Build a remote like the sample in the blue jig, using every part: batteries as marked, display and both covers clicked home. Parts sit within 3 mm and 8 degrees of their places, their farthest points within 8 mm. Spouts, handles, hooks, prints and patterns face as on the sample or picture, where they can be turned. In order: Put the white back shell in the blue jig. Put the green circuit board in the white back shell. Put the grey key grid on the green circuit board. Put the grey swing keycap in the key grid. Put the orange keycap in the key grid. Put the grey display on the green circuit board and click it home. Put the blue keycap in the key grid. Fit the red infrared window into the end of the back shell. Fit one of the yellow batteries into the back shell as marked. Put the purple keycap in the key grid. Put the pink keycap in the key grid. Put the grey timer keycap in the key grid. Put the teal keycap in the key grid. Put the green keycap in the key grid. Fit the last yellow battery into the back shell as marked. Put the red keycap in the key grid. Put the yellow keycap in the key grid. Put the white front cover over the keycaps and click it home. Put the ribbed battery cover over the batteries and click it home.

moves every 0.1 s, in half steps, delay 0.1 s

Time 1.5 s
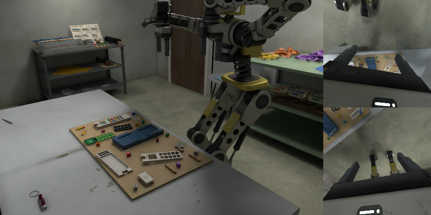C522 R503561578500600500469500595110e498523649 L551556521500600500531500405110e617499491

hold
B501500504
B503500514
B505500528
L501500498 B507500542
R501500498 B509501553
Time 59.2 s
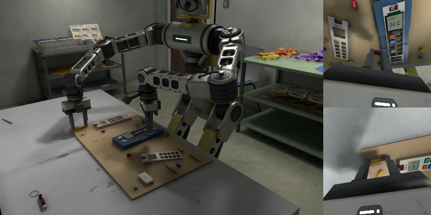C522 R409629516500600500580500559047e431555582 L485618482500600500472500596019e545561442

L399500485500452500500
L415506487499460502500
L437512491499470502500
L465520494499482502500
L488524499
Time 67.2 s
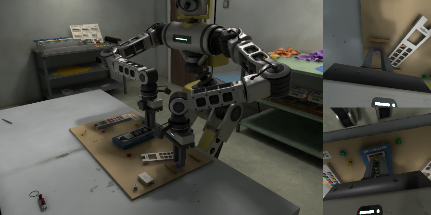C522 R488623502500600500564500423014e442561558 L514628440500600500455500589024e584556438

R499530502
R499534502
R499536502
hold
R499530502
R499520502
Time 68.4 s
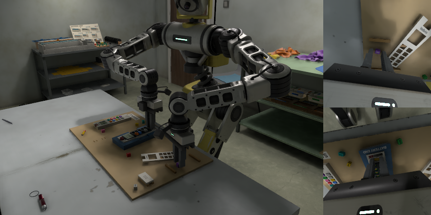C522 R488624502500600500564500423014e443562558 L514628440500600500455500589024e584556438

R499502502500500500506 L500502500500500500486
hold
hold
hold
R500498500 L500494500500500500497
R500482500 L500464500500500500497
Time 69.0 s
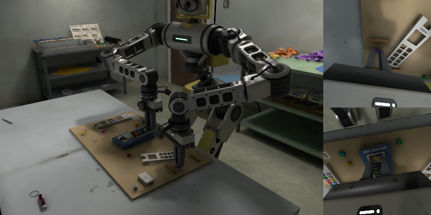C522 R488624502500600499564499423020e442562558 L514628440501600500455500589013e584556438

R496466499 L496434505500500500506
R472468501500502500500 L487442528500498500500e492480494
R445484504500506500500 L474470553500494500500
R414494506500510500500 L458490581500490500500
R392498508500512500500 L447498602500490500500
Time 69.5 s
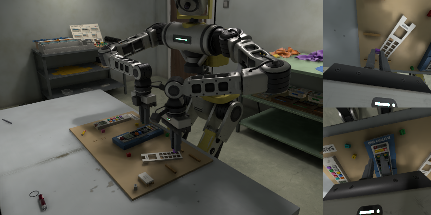C522 R480619503500600500562500421020e439559561 L510617448500600500452500588013e582553437

R382500508500514500500 L441500613501488498500
R382502508500514500500 L441502613501488498500
R382500508500512500500 L444502613500488500500
R387500509500512500500 L444500613500488500500
R405506507502510501500 L443500612502488501500e392522535
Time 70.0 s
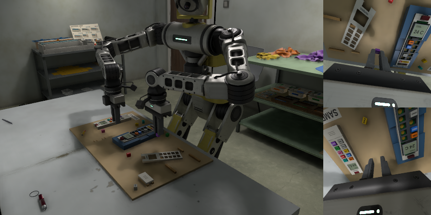C522 R449618505500600500552499415020e433556574 L495617478501600500443501582013e559561438

R428516507502508501500 L443502607502488501500
R460526503 L452504592500490500500
R487532501 L466508569500492500500
R501522498499500502500 L480514537
L493518512
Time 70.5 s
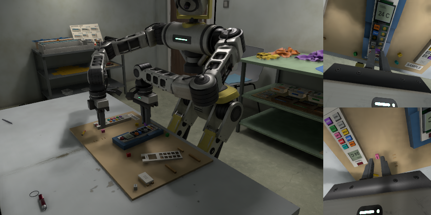C522 R436624506500600500548500412020e432557577 L483618501501600500436501577013e534567449

L500512500
R500500500
hold
L500500500
R500502500
R500510500500506500500 L500504500
R500518500500510500500 L500510500
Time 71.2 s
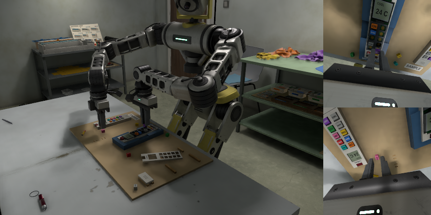C522 R436624506500600500548500412020e432557577 L483620502501600500436500577013e533568450

R500520500500508500500 L500516500
R500516500 L500516500
R500510500 L500510500
L500504500
hold
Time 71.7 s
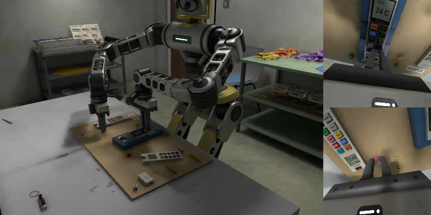C522 R436628506500600500543500410020e433559577 L483623502501600500436500577013e534569451

hold
R500500500500500500488 L500502500500500500511
hold
hold
hold
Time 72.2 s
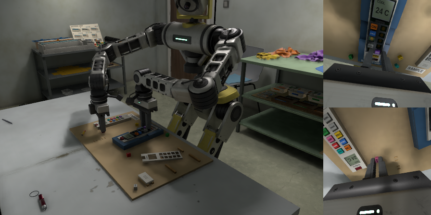C522 R436629506500600500543500410010e433559577 L483624502501600500436500577024e534569451

L500490500
R500500500500500500497 L500474500
R500480500 L501470486
R500444500 L504482461
R510432497500488500500 L508492429
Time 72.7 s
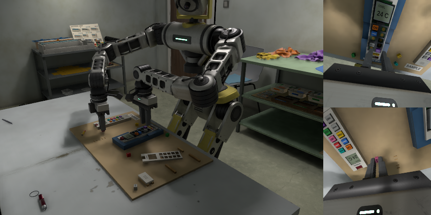C522 R436625506500600500543500410009e433559577 L483619500500600500436500577024e534567450

R526454495500466500500 L510498403500502500500
R546480489501442498500 L510500386
R562494483501420498500e506488475 L512500382500502500500
R572500483500408500500 L512500382
R575500483500406500500 L511500384500502500500
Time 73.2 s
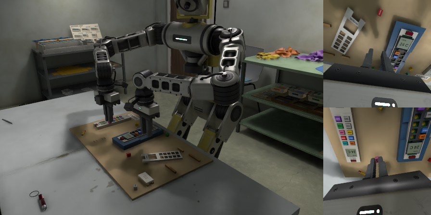C522 R447617503500600500580500440009e432553574 L486618472501600500437500578024e549562441

R575502483500404500500 L511500384
R575500483500404500500 L511500384499502502500
R575500483500404500500 L511500384
R573500482500404500500 L511500384498502499500
R566502484501414498500 L510504396498502499500
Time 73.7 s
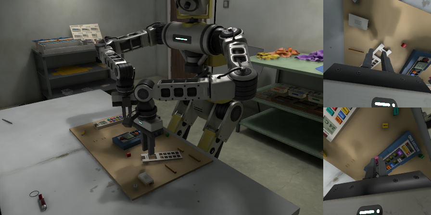C522 R467617499500600500597500524009e436552565 L488618441500600500438500579024e560558437

R554506488501430498500 L507510416
R534512491500454500500 L506520445
R515518496498480499500 L502530477
R503518500 L501528496
L499514502
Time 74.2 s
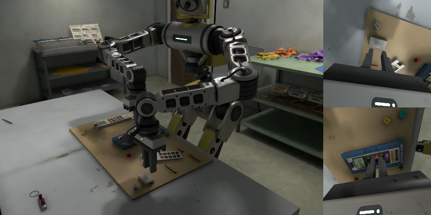C522 R477620496500600500577500564009e440554558 L490624425501600500439501579024e560559438

hold
hold
L500500500
hold
R500502500 L493500492500510500500
R499504502 L484500481500524500500
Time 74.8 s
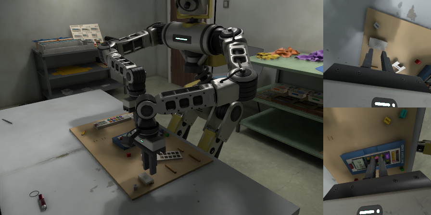C522 R477620496501600500577500564009e440554558 L490624425501600500439501580024e560559438

R499506502 L472500464500542500500
L461500452500556500500
R500506500 L461500449500558500500
R500512500 L466500458500550500500
R500514500 L479508472500534500500
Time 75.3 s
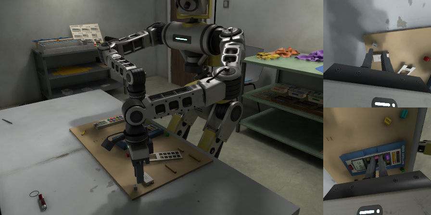C522 R477622496501600500577500564009e440554558 L481624415501600500478500597024e549558440

R500510500502498501500 L489522487499516502500
L498526496
R500500500500500500500
hold
hold
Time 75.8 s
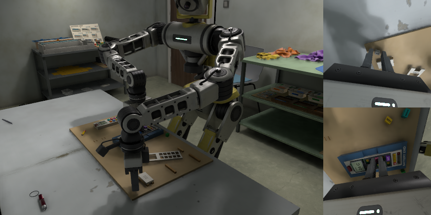C522 R477624496500600500577500564009e441555557 L479628412500600500488500599024e543559442

hold
R502500501500500500511 L500500500500500500486
hold
R500500500
hold
R500490500 L500480500500500500497
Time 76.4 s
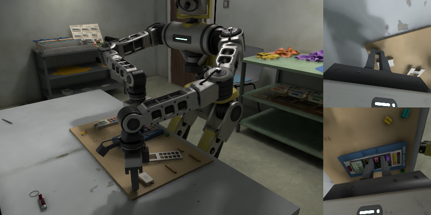C522 R477624497500600500577500564020e441555558 L479628412500600500488500599013e543559442

R500474500 L500444500500500500497
R497470515500504500500 L501434516500496500506
R489480539500512500500 L504456545500490500500
R480492567500520500500 L506482579501484498500
R473498594500528500500 L508494608501480498500
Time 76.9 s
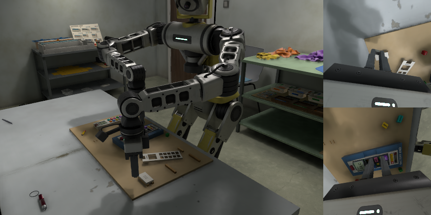C522 R475619502500600500580500560020e436553565 L480617418500600499484501599013e550555439

R470500612500532500500 L509500626500476500500
R469502616500534500500 L510500632500474500500
R470502615502534501500 L510502632503474500500
R469500613503534500500 L508502630503474500500
R472500601501530498500e494486612 L510502632501474498500e480512507
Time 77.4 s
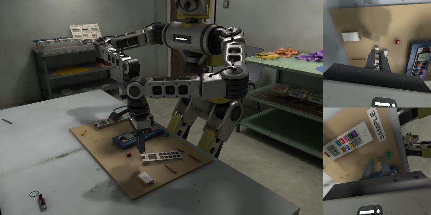C522 R468618528500600499593501536020e429552588 L482617448500600499464501593013e553558438

R478500583500524500500 L507500632501474498500
R485500554502516501500 L508500630500474500500
R492502524 L509500629500474500500
L509502616503476500500
R500500500500500500500 L506506594503480500500
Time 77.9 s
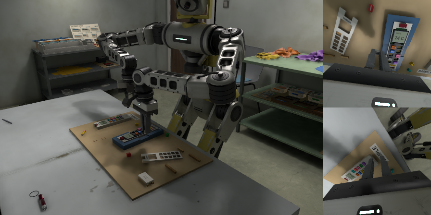C522 R463618547500600500598500518020e429550609 L485617483500600499444501583013e544563443

L504512562500488500500
L503518527
R501500498 L501516506
hold
hold
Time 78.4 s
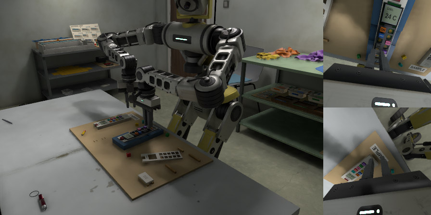C522 R463618547500600500598500518020e429550609 L486620497500600500436501577013e538567447

hold
L500504500
L500508500500498500500
L500510500
L500508500
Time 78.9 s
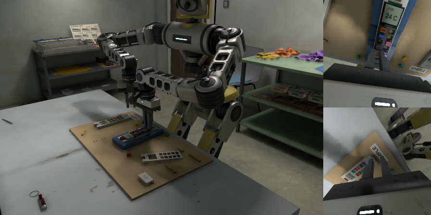C522 R464618547500600500598500518020e429550609 L486621497500600500435500576013e538568448

L499506502
hold
hold
hold
L500500500500500500510
L500500500500500500507
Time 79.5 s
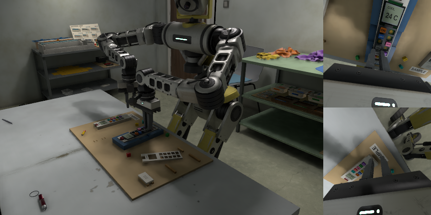C522 R464618547500600500598500518020e429550609 L486622497500600500435500576013e538569448

hold
hold
L500492500
L501480498
L510478493500498500500
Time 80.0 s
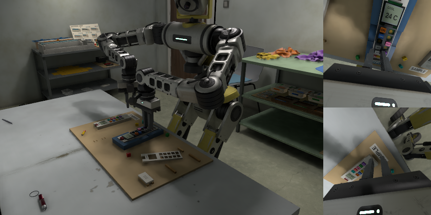C522 R464618547500600500598500518020e429550609 L486621497500600500435500576020e538568448

L529486484500492500500
R508502489 L552494474500486500500
R524508471 L573498462501482498500
R541516448 L583500454501480498500
R556522427 L586500454500478500500
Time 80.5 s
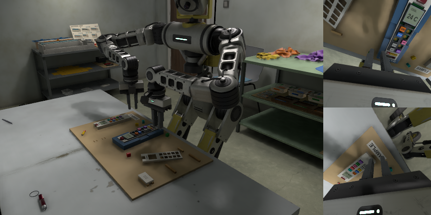C522 R467620543500600500598500518020e429551605 L498618490501600500427500569020e549566443

R559522424 L578500461500480500500
R550518435 L563500469500484500500
R532512459e513512445 L540500480500490500500
R516506482e505502476 L517500490
Re501500496 L504502498500498497500
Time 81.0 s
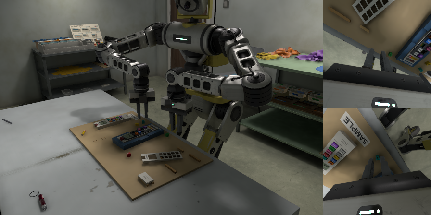C522 R479624527500600500598500518020e432558581 L514618482500600500418500558020e571563438

hold
L500500500500500500500
hold
hold
R499508502500494500500
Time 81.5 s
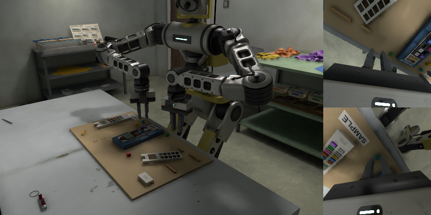C522 R479624527500600500598500518020e432558580 L514618482500600500418500558020e572562438

R499518502500490500500
R499520502500492500500
R500516500
R500508500
hold
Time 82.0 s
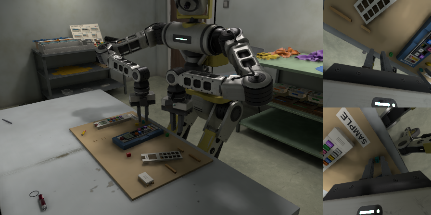C522 R479628527500600500597500523020e432560581 L514618482500600500418500558020e572562438

R500500500
hold
R500500500500500500488
hold
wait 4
R500494500
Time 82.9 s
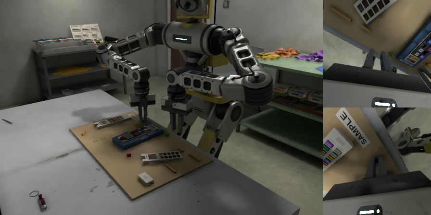C522 R479628527500600500597500523010e432560581 L514618482500600500418500558020e572562438

R500462500500500500497
R499434494
R495442474500492500500
R490468450501480498500
R483488423501470498500
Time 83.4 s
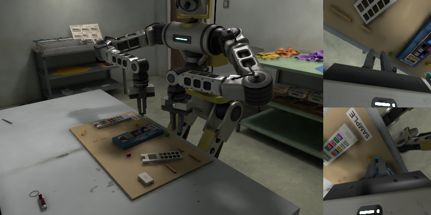C522 R478618524500600500596500527009e431555579 L514618482500600500418500558020e572562438

R480498403500464500500
R478500395499460502500
R477500396499460502500
R482504413500466500500
R486510435500476500500
